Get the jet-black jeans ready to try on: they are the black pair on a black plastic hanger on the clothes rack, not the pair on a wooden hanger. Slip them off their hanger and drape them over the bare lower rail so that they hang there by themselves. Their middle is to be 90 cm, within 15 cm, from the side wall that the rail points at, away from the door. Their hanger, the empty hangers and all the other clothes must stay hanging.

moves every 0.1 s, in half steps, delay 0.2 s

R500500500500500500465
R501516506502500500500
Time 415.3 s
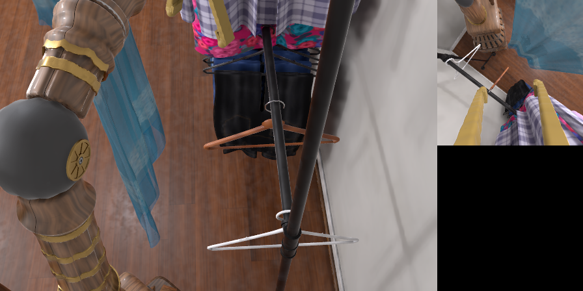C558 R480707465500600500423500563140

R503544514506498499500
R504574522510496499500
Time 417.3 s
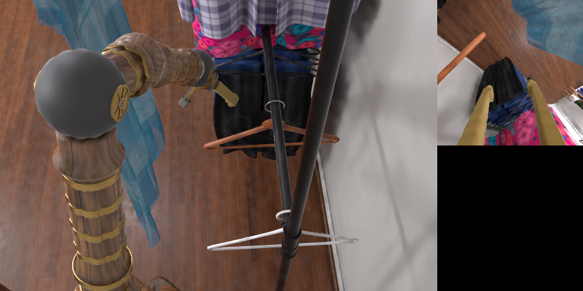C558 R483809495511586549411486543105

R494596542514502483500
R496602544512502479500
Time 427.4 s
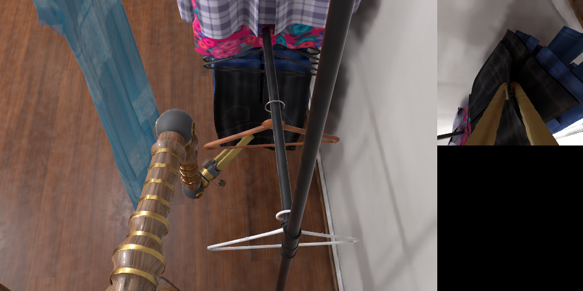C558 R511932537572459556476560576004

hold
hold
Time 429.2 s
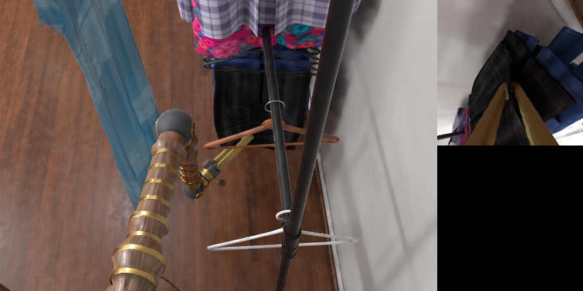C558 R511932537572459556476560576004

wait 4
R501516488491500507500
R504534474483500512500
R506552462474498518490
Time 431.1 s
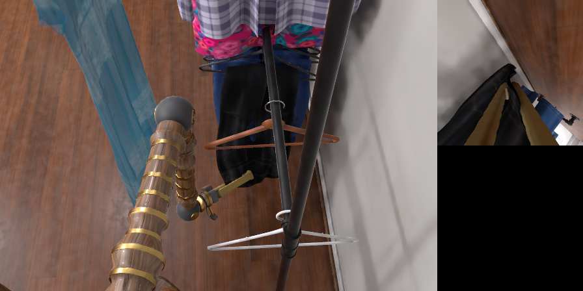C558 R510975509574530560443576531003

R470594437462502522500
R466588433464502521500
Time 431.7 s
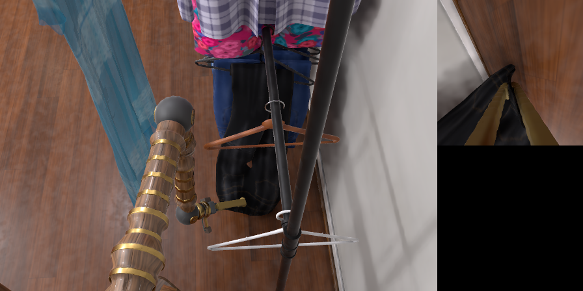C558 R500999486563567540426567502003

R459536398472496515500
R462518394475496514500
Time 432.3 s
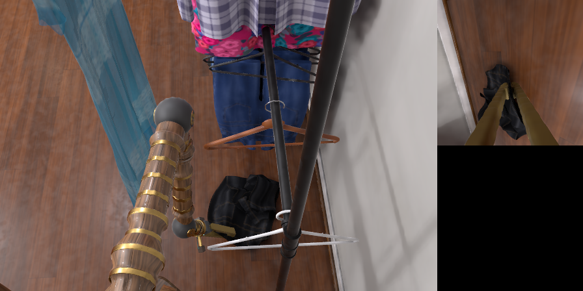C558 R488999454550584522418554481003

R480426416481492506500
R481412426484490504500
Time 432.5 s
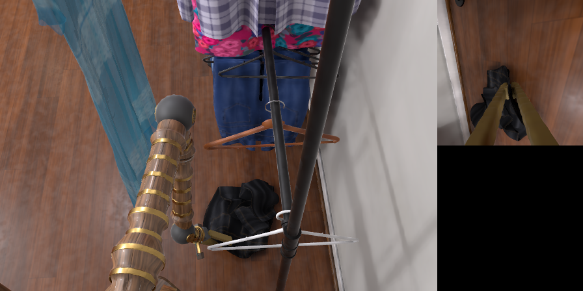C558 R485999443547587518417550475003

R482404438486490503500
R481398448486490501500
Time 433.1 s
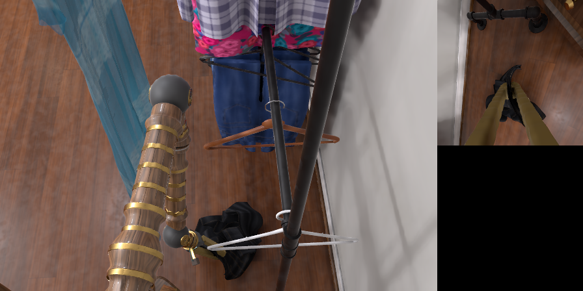C558 R479980424542590510419542459003

R486384477491488511500
R492386483493488513500
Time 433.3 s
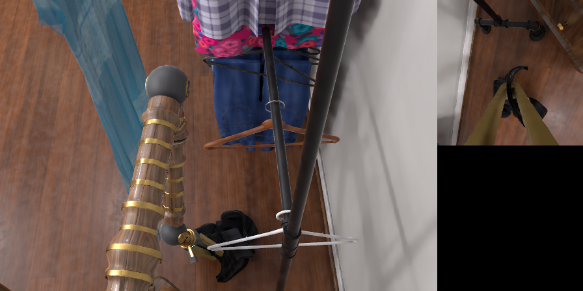C558 R477968421539592509420539454003

R497390486492488517500
R501396490492488521500
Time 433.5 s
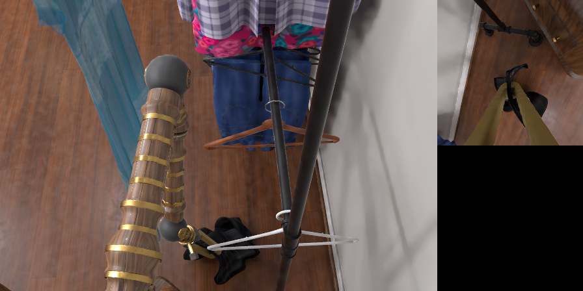C558 R476956418535593508421534450003

R503400494492488521500
R502402496492488521500
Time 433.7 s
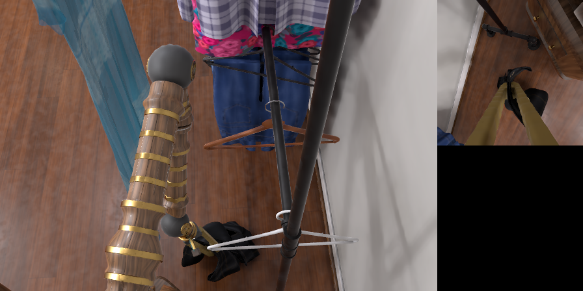C558 R476945417529596506421528445003

R502404498492488519500
R502404498492488519500
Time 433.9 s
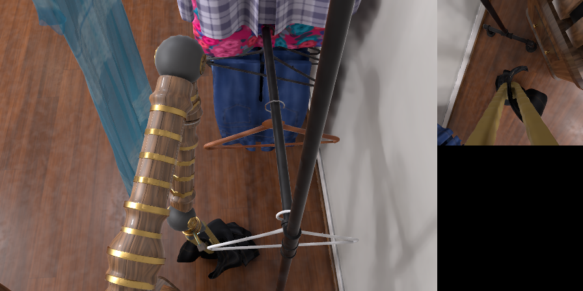C558 R476934416522598505422520441003

R502404500494488520500
R502400502494488518500
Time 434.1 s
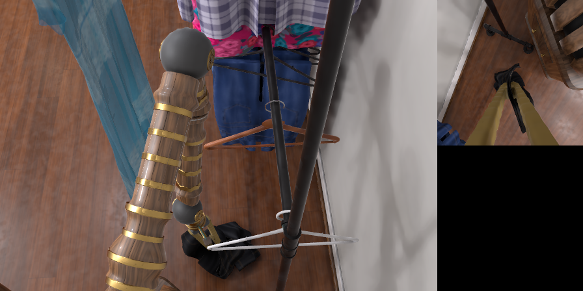C558 R476924416515599503423514437003

R500396500493486515500
R500394498493486511500
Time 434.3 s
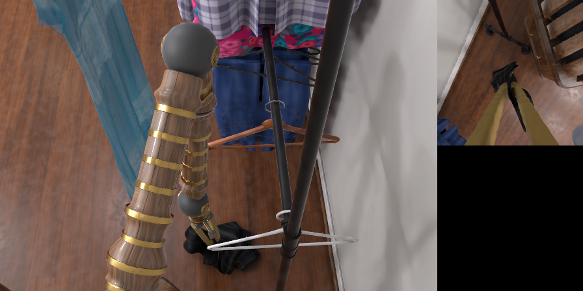C558 R476914416508600502425507434003

R500394498495486510500
R500390496497486508500
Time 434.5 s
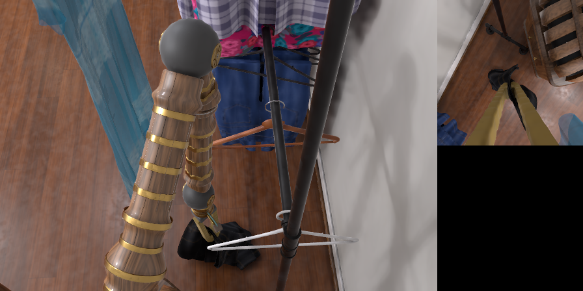C558 R476906416505600500428504431003

R502388496497486506500
R502386498498486504500
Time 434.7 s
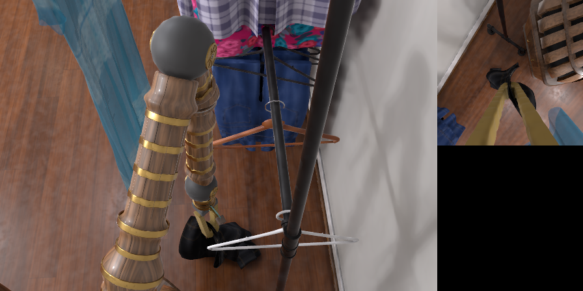C558 R476895416502600499431500427003

R504386498498486502500
R506388497500486500500
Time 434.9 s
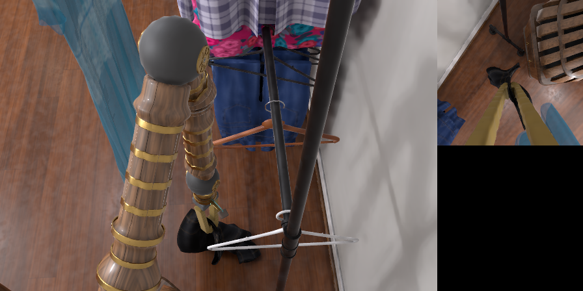C558 R476880415499600499436499423003

R508388499502486500500
R508388499504486500500
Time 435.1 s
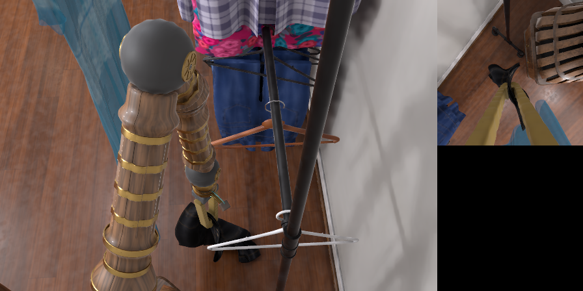C558 R477868415500600498440499420003

R510388499504486498500
R514388499506484499500
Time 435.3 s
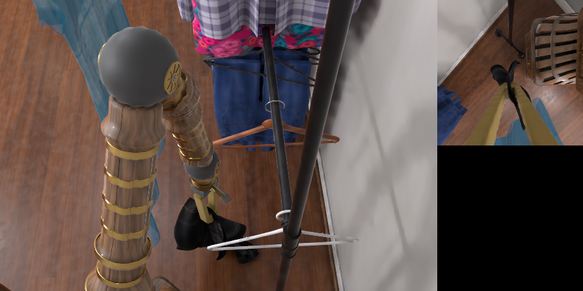C558 R478857415500600500444500417003

R516386502506484499500
R518386504506486497500
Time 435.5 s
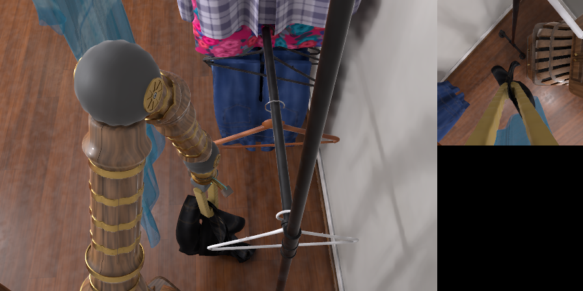C558 R479845414502600502448502414003

R518392504506486497500
R514412501504488498500
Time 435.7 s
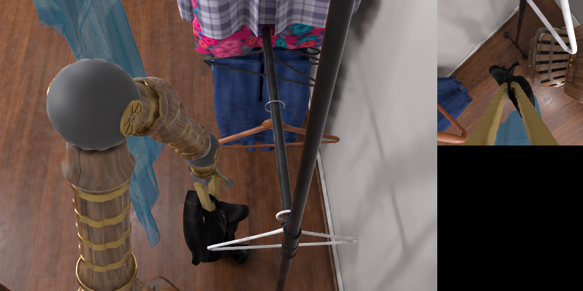C558 R481833414502600504453505412003

R510436501504492498500
R504466500
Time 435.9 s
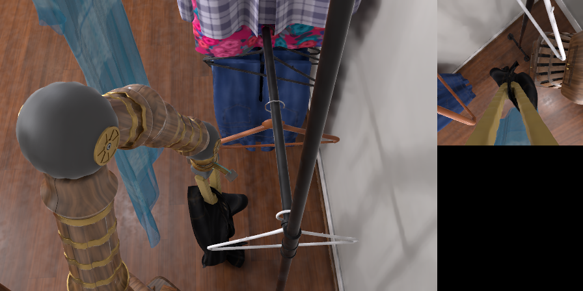C558 R483822415504600507458508410003

hold
hold
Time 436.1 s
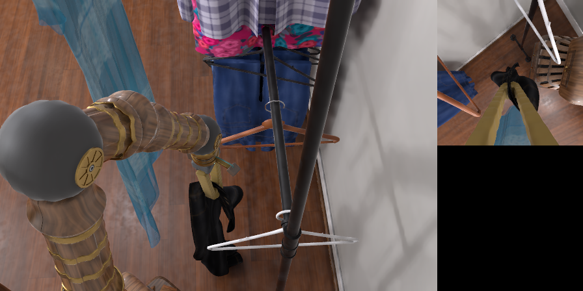C558 R484817415504600508460509409003

hold
hold
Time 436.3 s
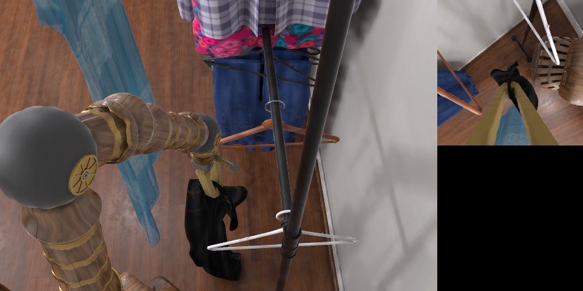C558 R484816415505600508460509409003

hold
hold
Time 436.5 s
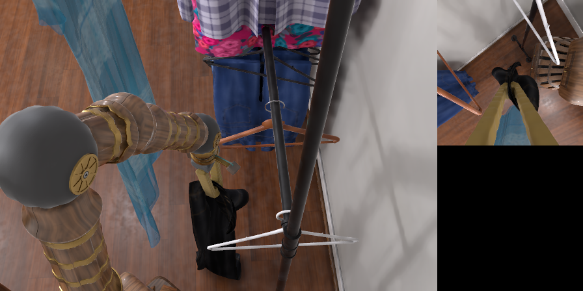C558 R484816415505600508460509409003

hold
hold
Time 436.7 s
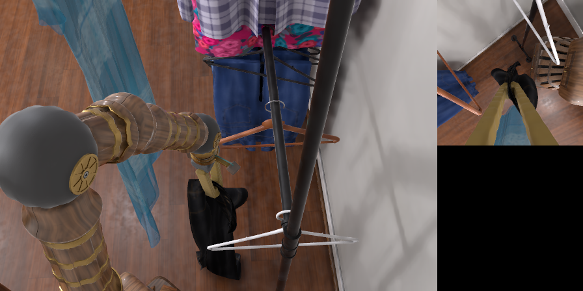C558 R484816415505600508460509409003

hold
hold
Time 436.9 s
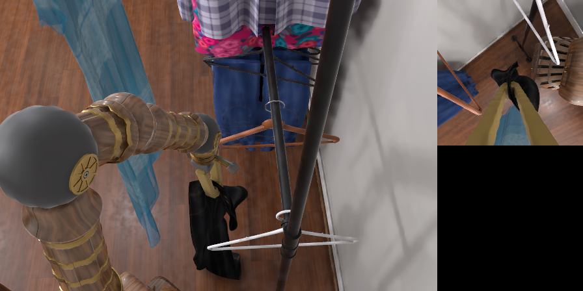C558 R484816415505600508460509409003

hold
hold
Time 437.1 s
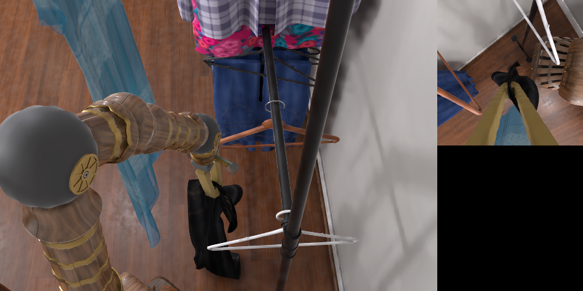C558 R484816415505600508460509409003

hold
hold
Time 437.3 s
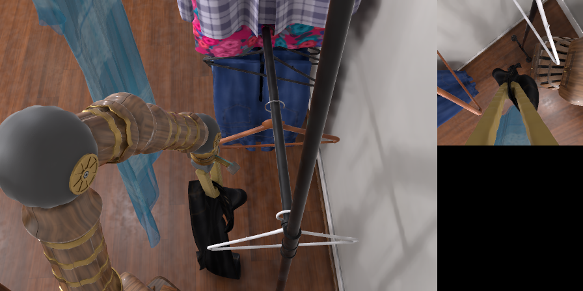C558 R484816415505600508460509409003

hold
hold
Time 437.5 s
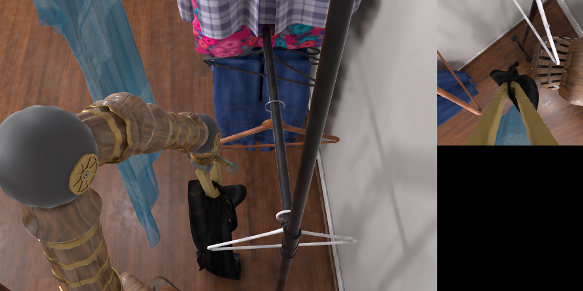C558 R484816415505600508460509409003

hold
hold
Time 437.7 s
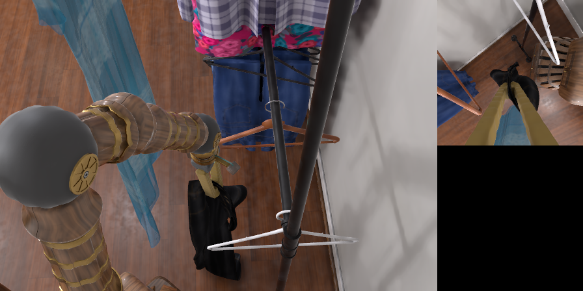C558 R484816415505600508460509409003

hold
hold
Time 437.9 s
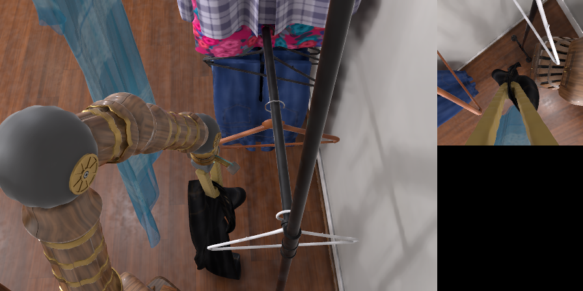C558 R484816415505600508460509409003

hold
hold
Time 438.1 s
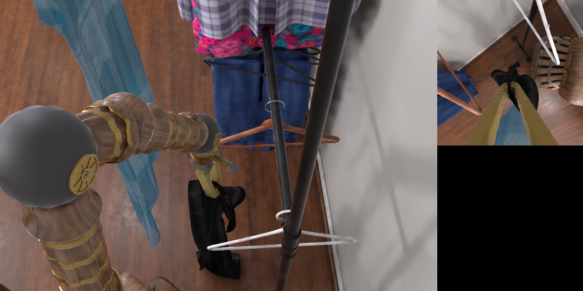C558 R484816415505600508460509409003

hold
hold
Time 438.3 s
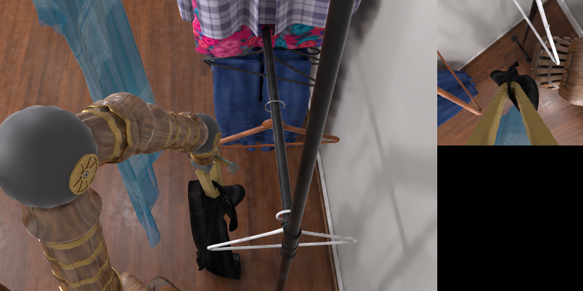C558 R484816415505600508460509409003

hold
hold
